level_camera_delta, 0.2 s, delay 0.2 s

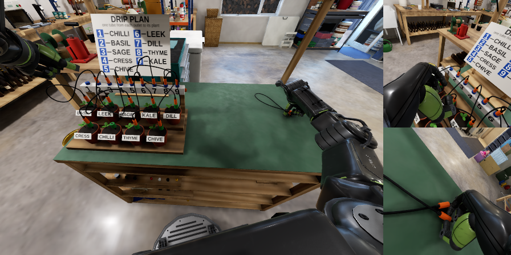R 552 497 534, 1 100 -5, 97 0 25, 2, tips 18 34 106, 18 58 107, 7 44 68, -9 40 60, -21 40 55. L -362 168 397, 28 72 64, 92 -1 -39, 11, tips 17 -29 106, 18 -66 108, 6 -44 74, -10 -40 66, -21 -40 59. Base. Camera 493, 0 74 67, 100 0 0

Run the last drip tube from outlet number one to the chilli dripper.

R499499502500500500507t500496501i499504500m500500502r500500501l500500501 L500500500500500500501t500501501i500500500m500500500r500500500l500500500 B500500500
